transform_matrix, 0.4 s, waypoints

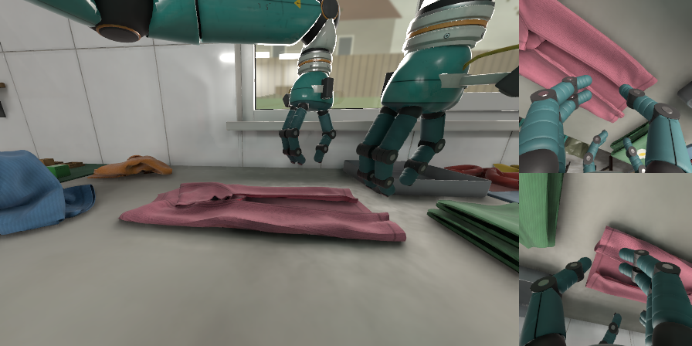R 430 -158 865, 13 1 -99, -41 91 -5, 37, tips 0 -28 145, 12 26 147, -12 26 147. L 537 -59 877, -7 1 -100, 52 -85 -4, 37, tips 0 28 145, 12 -26 146, -12 -27 146. Base. Head 5 15. Camera 185 8 933, 96 9 -26, 9 -100 0
right matrix: -0.902 -0.410 0.134 0.430 -0.413 0.911 0.008 -0.158 -0.125 -0.048 -0.991 0.865; gripper: 0.037; thumb: 0.000 -0.028 0.145; index: 0.012 0.026 0.147; middle: -0.012 0.026 0.147
left matrix: 0.850 0.523 -0.071 0.537 0.524 -0.851 0.008 -0.059 -0.056 -0.044 -0.997 0.877; gripper: 0.037; thumb: 0.000 0.028 0.145; index: 0.012 -0.026 0.146; middle: -0.012 -0.027 0.146
base: 0.000 0.000 0.000
head: 0.089 0.263

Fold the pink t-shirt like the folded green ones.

right matrix: -0.979 -0.075 0.189 0.428 -0.075 0.997 0.007 -0.141 -0.189 -0.007 -0.982 0.850
left matrix: 0.995 0.095 -0.016 0.553 0.095 -0.995 0.002 -0.120 -0.016 -0.003 -1.000 0.852; index: 0.012 -0.026 0.147
head: 0.089 0.265
